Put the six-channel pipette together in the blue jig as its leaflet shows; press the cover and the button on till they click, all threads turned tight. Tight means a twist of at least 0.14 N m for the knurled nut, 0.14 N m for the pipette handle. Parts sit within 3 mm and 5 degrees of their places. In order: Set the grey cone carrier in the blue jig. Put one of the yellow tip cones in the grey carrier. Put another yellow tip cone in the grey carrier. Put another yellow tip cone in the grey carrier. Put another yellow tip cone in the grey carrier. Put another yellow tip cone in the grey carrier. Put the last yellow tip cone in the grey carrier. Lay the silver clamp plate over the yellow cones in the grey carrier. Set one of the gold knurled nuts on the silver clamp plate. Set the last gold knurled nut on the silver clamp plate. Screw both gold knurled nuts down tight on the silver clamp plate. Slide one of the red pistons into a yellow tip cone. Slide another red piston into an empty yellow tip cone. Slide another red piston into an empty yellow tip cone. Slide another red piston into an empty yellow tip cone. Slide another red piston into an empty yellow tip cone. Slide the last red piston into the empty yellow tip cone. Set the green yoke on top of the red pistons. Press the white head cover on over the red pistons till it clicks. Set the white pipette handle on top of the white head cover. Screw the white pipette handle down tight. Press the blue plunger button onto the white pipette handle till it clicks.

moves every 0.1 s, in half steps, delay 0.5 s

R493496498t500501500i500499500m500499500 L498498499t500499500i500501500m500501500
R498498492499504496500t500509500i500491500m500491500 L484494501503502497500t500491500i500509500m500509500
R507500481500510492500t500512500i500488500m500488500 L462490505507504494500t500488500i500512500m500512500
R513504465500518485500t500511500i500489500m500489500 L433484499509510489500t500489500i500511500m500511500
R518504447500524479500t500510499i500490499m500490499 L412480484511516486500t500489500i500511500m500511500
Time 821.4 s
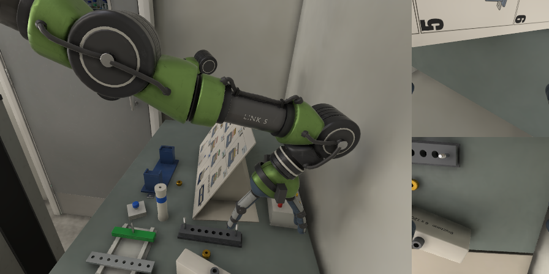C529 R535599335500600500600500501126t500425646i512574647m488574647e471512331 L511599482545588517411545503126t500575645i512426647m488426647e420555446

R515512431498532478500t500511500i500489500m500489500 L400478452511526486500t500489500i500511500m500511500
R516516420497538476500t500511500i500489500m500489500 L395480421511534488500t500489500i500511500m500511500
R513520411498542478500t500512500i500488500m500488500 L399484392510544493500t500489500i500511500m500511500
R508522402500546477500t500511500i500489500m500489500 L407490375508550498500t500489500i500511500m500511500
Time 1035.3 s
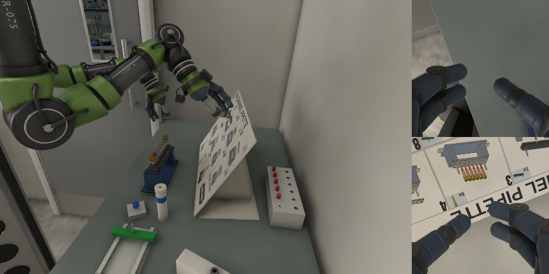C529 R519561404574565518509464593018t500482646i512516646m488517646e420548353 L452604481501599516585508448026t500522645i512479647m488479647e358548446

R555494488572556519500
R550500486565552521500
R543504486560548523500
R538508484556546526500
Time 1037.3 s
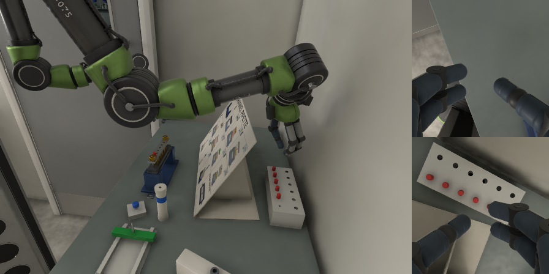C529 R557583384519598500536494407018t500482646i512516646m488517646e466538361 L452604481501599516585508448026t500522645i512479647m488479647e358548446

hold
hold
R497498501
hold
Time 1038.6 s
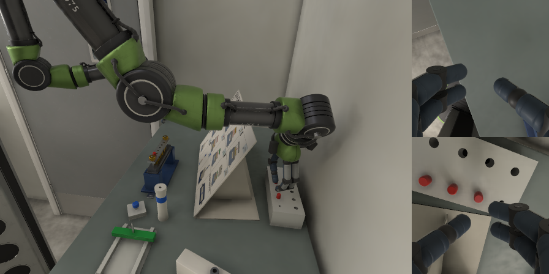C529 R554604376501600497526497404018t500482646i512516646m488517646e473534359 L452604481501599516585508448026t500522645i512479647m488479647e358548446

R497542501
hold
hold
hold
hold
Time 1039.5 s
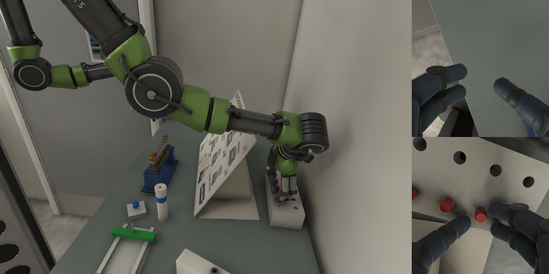C529 R555615377501600496526496404018t500482645i512516646m488517646e477532359 L453604481501599516585508448026t500522645i512479647m488479647e358548446

Rt500501500i500499500m500499500
R499500497t500504498i500498499m500498499
Ri500498499m500498499
Rt500504499
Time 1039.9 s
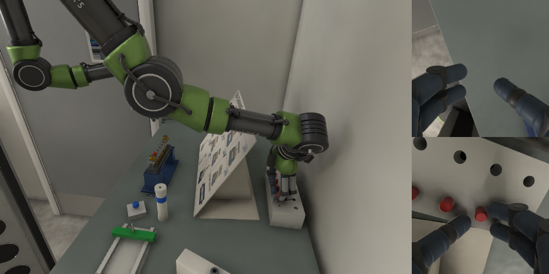C529 R555615377501600496526496404015t500483646i512515646m488515647e477532359 L452604481501599516585508448026t500522645i512479647m488479647e358548446

Rt500502500
R497498501i500498500
hold
R497488501
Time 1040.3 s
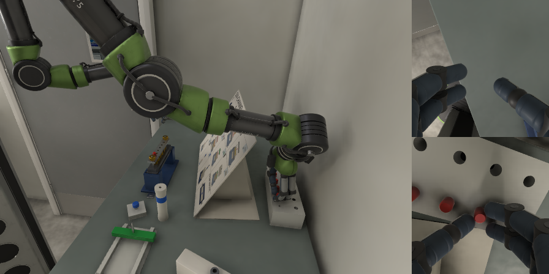C529 R555615377501600497525497403008t500487645i512512646m488512646e477532359 L452604481501599516585508448026t500522645i512479647m488479647e358548446

R497468501i500497499m500499500
R497434503
R495400509501500498500
R490372522501500496500
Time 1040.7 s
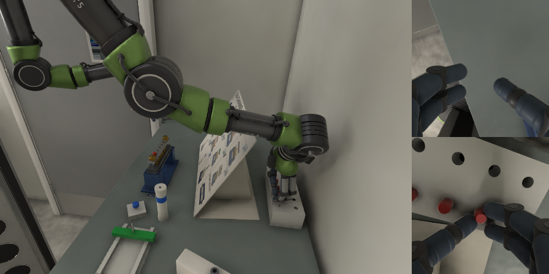C529 R555615377501600497525497403006t500488645i512512646m488511646e477532359 L452604481501599516585508448026t500522645i512479647m488479647e358548446

R485354537503500492500
R477344553505502491500
R471344564507502487500
R461348573509500486500
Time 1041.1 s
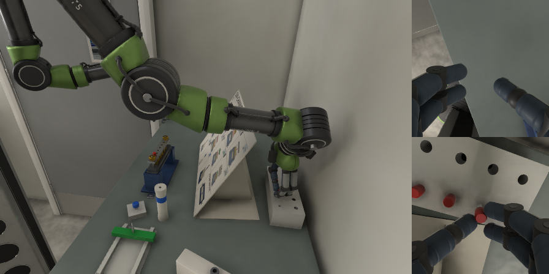C529 R556609377501600497525497403005t500488645i512512646m488510646e475533359 L453604481501599516585508448026t500522645i512479647m488479647e358548446

R452354581510498482500
R440366587511496481500
R428380591511494481500
R413402590509492482500
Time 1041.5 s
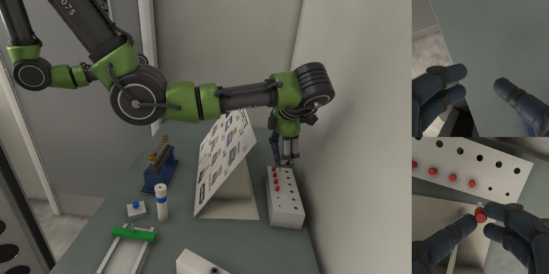C529 R554586383506600499525498403005t500488645i512512646m488510646e469537360 L452604481501599517585508448026t500522645i512479647m488479647e358548446

R402428584508490484500
R389460573505486487500
R377490567501482492500
R365518558496478499500
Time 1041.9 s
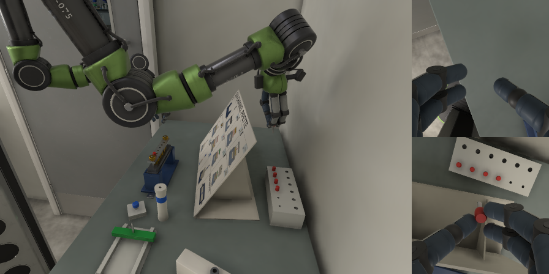C529 R546563396516599504525500403005t500488645i512512646m488510646e463539363 L452604481501599516585508448026t500522645i512479647m488479647e358548446

R354542552492476504500
R351560543488474509500
R351572539487472512500
R354578535486470516500
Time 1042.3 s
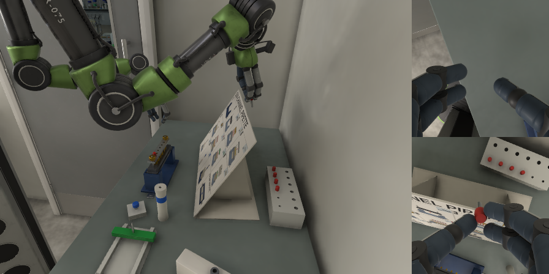C529 R531552410525596509531501405005t500488645i512512646m488510646e454543366 L452604481501599516585508448026t500522645i512479647m488479647e358548446

R356582534485472518500
R359586533485472518500
R361590534485474518500
R372590533488478517500
